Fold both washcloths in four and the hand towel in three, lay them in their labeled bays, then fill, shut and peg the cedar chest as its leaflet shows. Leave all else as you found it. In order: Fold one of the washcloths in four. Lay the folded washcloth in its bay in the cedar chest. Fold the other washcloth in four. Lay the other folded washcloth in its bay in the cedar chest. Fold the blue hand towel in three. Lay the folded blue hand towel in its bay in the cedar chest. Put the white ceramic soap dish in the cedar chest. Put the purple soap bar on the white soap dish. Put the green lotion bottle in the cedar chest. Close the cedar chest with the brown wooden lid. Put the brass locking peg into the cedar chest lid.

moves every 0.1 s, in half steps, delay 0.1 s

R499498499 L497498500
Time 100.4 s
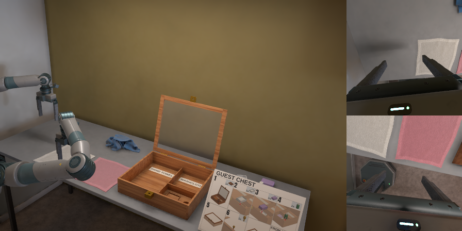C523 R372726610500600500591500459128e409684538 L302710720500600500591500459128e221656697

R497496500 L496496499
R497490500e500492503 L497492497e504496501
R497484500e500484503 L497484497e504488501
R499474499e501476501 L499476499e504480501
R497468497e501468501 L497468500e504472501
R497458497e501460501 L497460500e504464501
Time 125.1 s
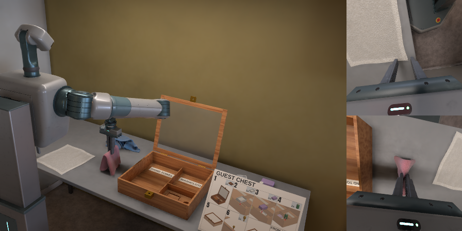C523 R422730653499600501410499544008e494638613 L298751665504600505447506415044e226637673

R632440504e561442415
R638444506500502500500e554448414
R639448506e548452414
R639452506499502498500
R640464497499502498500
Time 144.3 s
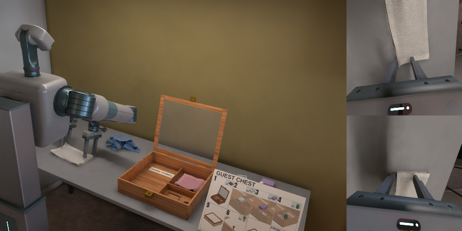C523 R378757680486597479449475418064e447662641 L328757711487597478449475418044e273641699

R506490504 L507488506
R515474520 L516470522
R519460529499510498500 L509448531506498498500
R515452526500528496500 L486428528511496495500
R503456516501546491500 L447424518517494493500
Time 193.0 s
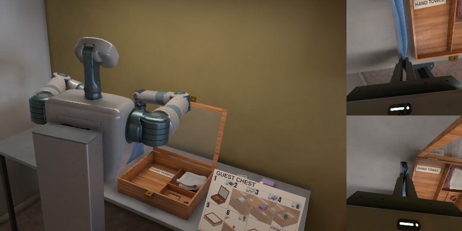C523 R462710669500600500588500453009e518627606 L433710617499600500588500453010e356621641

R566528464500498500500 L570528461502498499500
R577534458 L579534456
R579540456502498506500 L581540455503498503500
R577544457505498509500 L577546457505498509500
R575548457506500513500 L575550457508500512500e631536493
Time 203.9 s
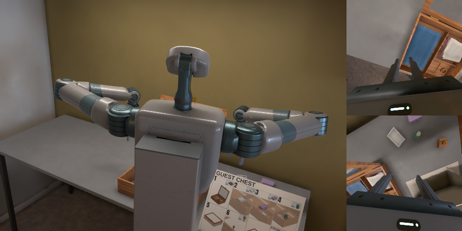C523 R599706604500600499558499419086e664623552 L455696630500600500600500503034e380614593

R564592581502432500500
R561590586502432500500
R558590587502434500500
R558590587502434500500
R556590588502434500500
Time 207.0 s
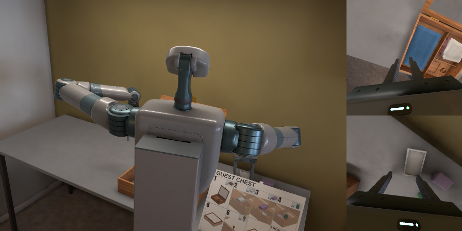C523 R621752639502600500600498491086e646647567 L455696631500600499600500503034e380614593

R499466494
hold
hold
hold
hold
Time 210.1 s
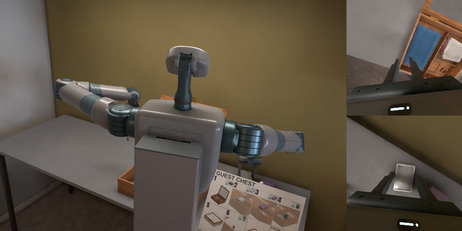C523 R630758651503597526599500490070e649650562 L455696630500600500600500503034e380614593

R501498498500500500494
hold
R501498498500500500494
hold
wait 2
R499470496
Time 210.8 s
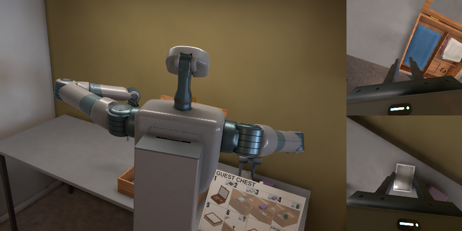C523 R630758651503597526599500490064e649650562 L455696630500600500600500503034e380614593

R497442495
R489412486500502500500
R479400470500504502500
R461398450500506502500
R447400432500508500500
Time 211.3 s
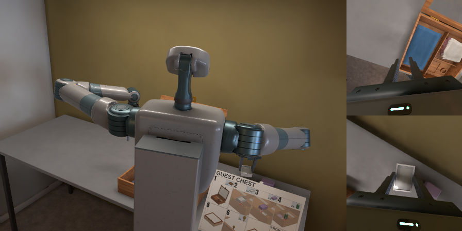C523 R628745648504597526599500488064e653644560 L455696630500600499600500503034e380614593

R436404421500510500500
R429406416500510500500
R423414416499510502500
R415420417499510502500e509466496
R405430420498510500500e500472508
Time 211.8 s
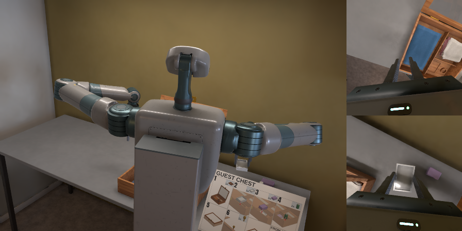C523 R613725632505596526598500481064e662633553 L455696630500600499600500503034e380614593

R396442424500512500500e485484524
R385456429500510500500e472492539
R376468435500510500500
R371480442498510500500
R368490447499510502500
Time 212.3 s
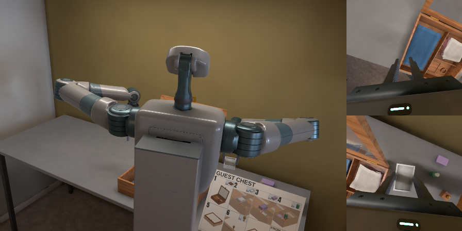C523 R592716619507596526597500474064e659631557 L455696630500600500600500503034e380614593

R367496449499510502500
R367498449500510502500
R367498451500510500500
R367498449500510500500
R367502449500510500500
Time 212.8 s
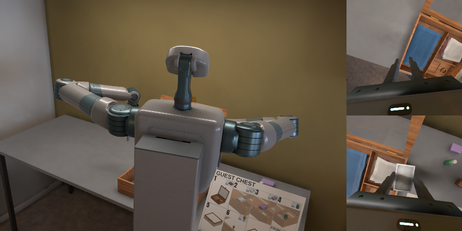C523 R565716609509597525594500467064e643636573 L455696630500600499600500503034e380614593

R368508447500510502500
R372516444500510502500
R375524441500510502500
R381534438500510502500
R382542435500510502500
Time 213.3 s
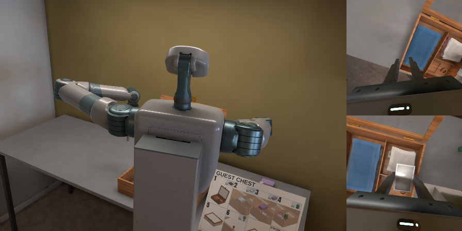C523 R538719598510597524592500460064e618645586 L455696630500600499600500503034e380614593

R385548433500510500500
R392554435500510500500e372548514
R413564446e392530511
R437574461500504502500e422528502
R466582477500502502500
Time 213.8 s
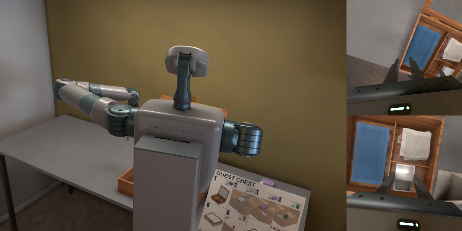C523 R515732586512596523589500454064e589657590 L455696630500600499600500503034e380614593

R485586487
R496586493
R499580496
R499556496
hold
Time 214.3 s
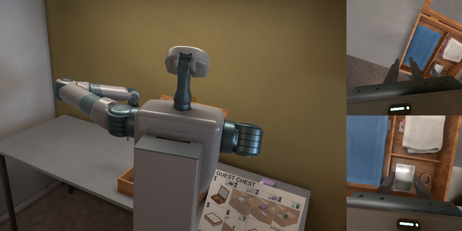C523 R513748585512597523589500454064e586665587 L455696630500600500600500503034e380614593

hold
hold
R504498499
hold
hold
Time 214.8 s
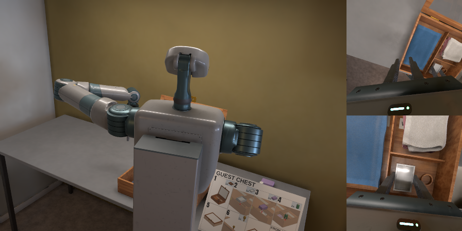C523 R513750585512597523589500454064e586667586 L455696630500600500600500503034e380614593

hold
hold
R502496500
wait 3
R503506497
R504514499500502498500
R504520499
R502520500
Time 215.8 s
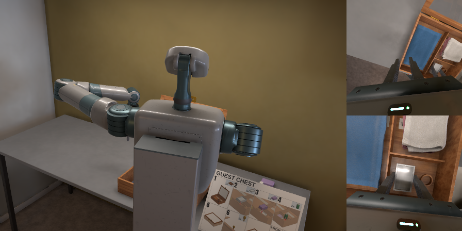C523 R514751585512597523588500453064e586667586 L455696630500600499600500503034e380614593

R501522498
R501520498
R501514498
hold
hold
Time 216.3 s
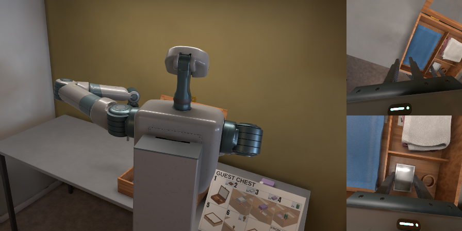C523 R514756585513597523588499453064e586669585 L455696630500600500600500503034e380614593

hold
R501500498502500500510
hold
hold
hold
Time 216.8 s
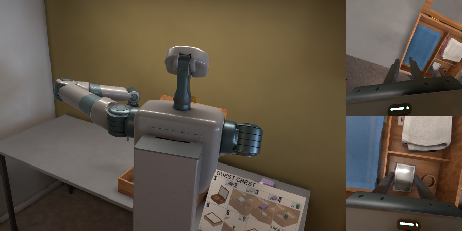C523 R514756585513597523588499453074e586669585 L455696630500600499600500503034e380614593

hold
hold
R501486498
R501462498
R502434500
R500412500
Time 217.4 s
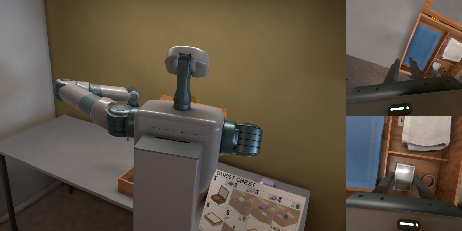C523 R514753585513596523588500453074e586667586 L455696630500600499600500503034e380614593

R504396501
R513380503
R539386509
R574410519496500501500
R608444530495500503500e623448491
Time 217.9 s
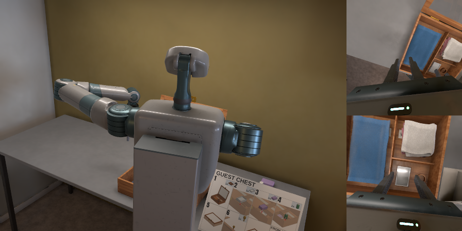C523 R516734586512596523588500453074e589657591 L455696630500600499600500503034e380614593

R629470540493500504500e648456475
R635486542495500503500
R637494542495500503500
R635496542495502503500
R637496542495502503500
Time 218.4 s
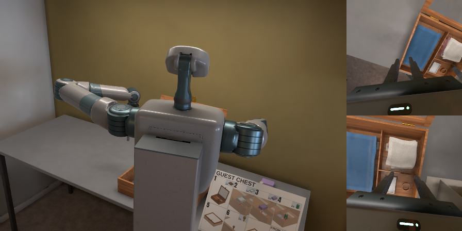C523 R540727594510598519588500453074e616647586 L455696630500600499600500503034e380614593

R638496544494500501500
R638498544494500501500
R638498544495500503500
R638498544495502503500
R638498544495502503500
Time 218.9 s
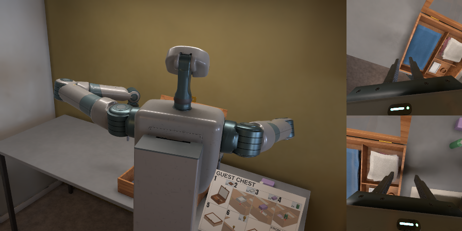C523 R567726603508599515588500453074e642639573 L455696630500600500600500503034e380614593

R637498542495500503500
R638498544495500503500
R638498544495500503500
R638500544495500503500
R637502542495500503500
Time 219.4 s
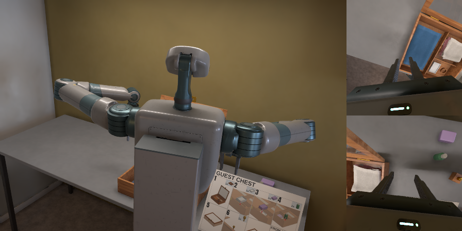C523 R595726612505599511588500453074e658633558 L455696630500600500600500503034e380614593

R637506542495502503500e529482464
R635512542494502501500e520490473
R636518544496502501500e512496483
R633526543494500501500
R633532541495500503500
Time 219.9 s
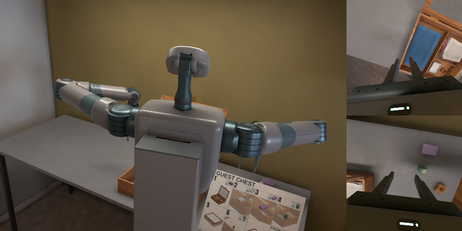C523 R623728621503600506588500452074e664630550 L455696630500600500600500503034e380614593

R631538541495500503500
R629542540497500503500
R627548540496500501500
R606558532496500501500
R575570523
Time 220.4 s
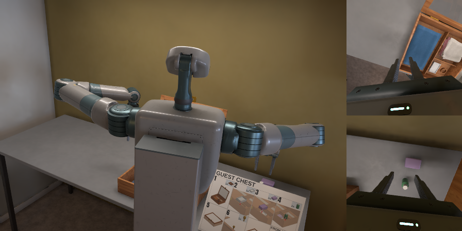C523 R650736630500600502588501452074e663635551 L455696630500600500600500503034e380614593

R542564513
R518542506
R504518501
R501504498
hold
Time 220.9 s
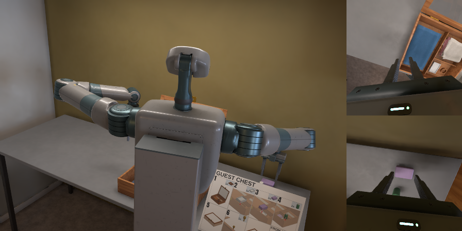C523 R660747634500600500588501452074e657643556 L455696630500600500600500503034e380614593

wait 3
R498498499
hold
hold
R498498499500500500526
hold
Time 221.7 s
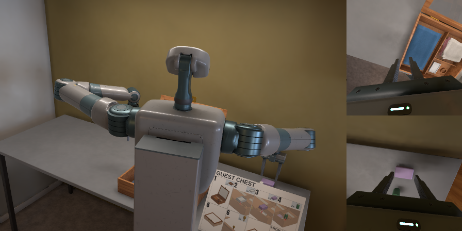C523 R660747634500600501588500452074e657643556 L455696630500600500600500503034e380614593

hold
hold
R500508498
R498528500
R499548502500502500500
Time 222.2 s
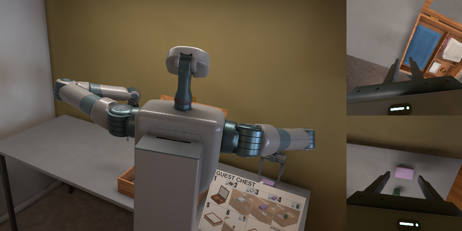C523 R660748634500600501588500452100e657643556 L455696630500600500600500503034e380614593

R499558502
R500550500
R500530498
hold
hold
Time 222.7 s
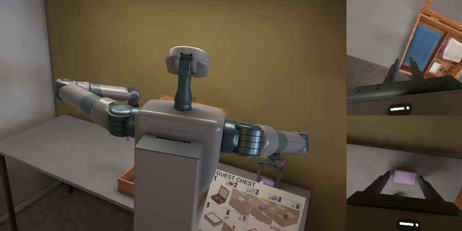C523 R660758634500600500587500451100e652649559 L455696630500600499600500503034e380614593

hold
R500498498
R500498498500500500495
hold
R500498498500500500495
hold
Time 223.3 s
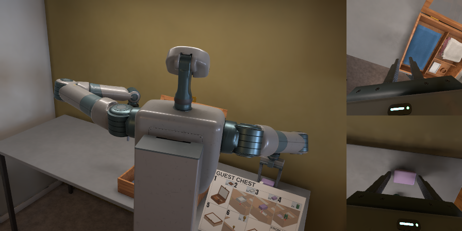C523 R660758634500600500587500451095e652650559 L455696630500600500600500503034e380614593

R500498498502500500495
hold
R499498496500500500495
hold
R500498498500500500495
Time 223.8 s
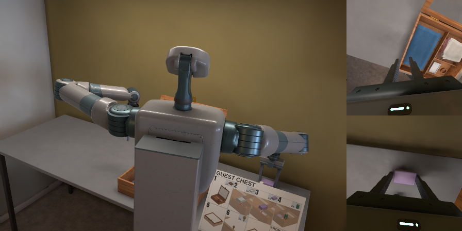C523 R660758634500600501587500451081e652650559 L455696630500600500600500503034e380614593

hold
R500498498500500500495
hold
hold
hold
R497470497
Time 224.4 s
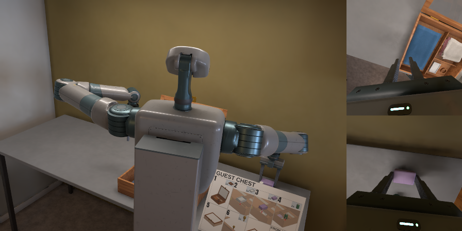C523 R660758635500600501587500451076e652650559 L455696630500600500600500503034e380614593

R495440497
R488410495502506500500
R477394489502512501500
R457386481500522502500
R439384475500530502500e534428480
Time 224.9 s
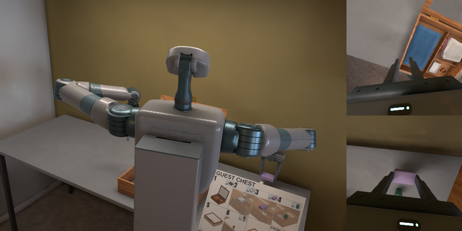C523 R657745634500600502585501448076e658642556 L455696630500600499600500503034e380614593

R415398469498536500500
R397416463498540500500
R381446456498540500500
R372470452500540502500
R367488449500540502500
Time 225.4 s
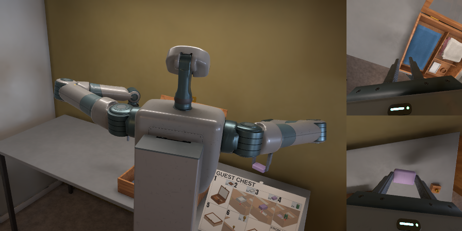C523 R639727628501600501569500428076e664630551 L455696630500600499600500503034e380614593

R365494450500538502500
R365498450499538502500
R363498450498538500500
R363498450498538500500e467512543
R363498450500538500500e464514546
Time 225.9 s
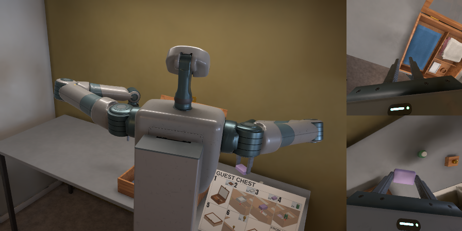C523 R608726617501600501545500411076e661631555 L455696630500600499600500503034e380614593

R365498450500538502500e458516549
R365498450500538502500
R367498449500540502500
R365498450500540502500
R365498450500538502500
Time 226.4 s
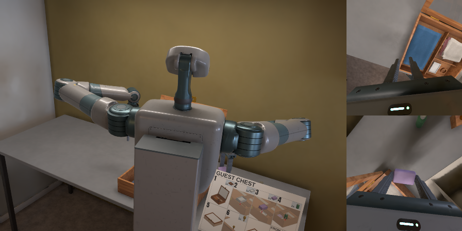C523 R584726608501600501522501402076e653634563 L455696630500600499600500503034e380614593

R365498450498538500500
R367496449498538500500
R365498450499538502500e406538561
R365498452500538502500e401538558
R367498449500538502500e394538556
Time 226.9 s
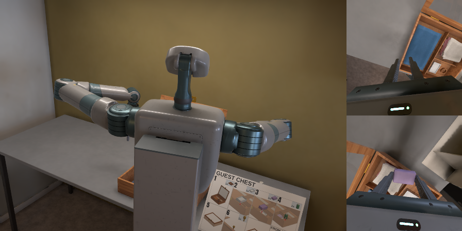C523 R556726599501600500495500400076e638642576 L455696630500600499600500503034e380614593

R367498449500538502500
R367498451500538502500
R367502449500538500500
R370508453500538500500
R385526455500534500500
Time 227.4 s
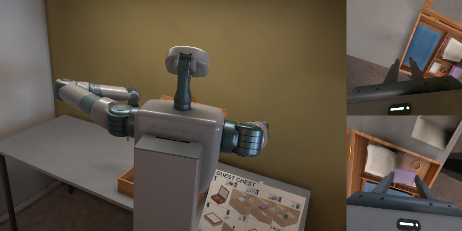C523 R526727588501600500466500406076e609652587 L455696630500600499600500503034e380614593

R405544463500528502500
R438566473500518502500
R468578485
R488584495
R499580496
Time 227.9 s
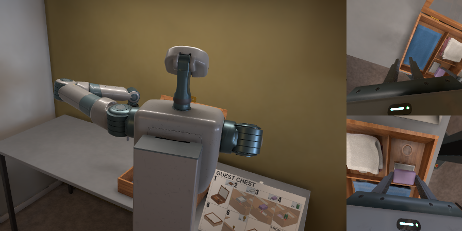C523 R513738583501600499454500411076e597662587 L455696630500600500600500503034e380614593

R501556498
hold
hold
hold
hold
